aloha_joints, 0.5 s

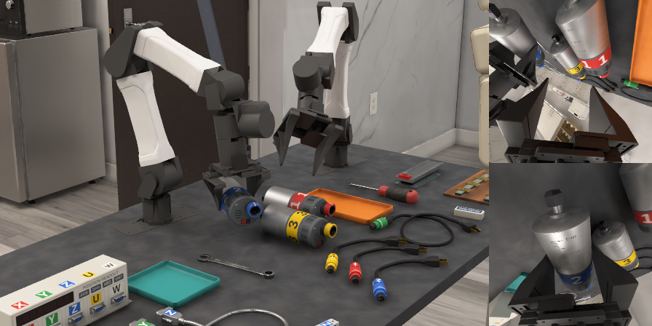R joints 13 -18 129 59 90 37, 243 -233 76, 16 3 -99, 40 91 9, 65. L joints 61 -4 123 8 99 32, 266 -65 124, 52 -62 -59, 53 78 -35, 75. Camera 1443 -1304 661, -70 65 -30, 68 74 -1
[1.061, -0.070, 2.150, 0.135, 1.720, 0.558, 1.00, 0.219, -0.314, 2.257, 1.035, 1.576, 0.637, 0.87]

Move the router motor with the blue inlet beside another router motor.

[1.061, -0.070, 2.150, 0.135, 1.720, 0.558, 1.00, 0.315, -0.395, 2.444, 0.962, 1.623, 0.905, 0.73]
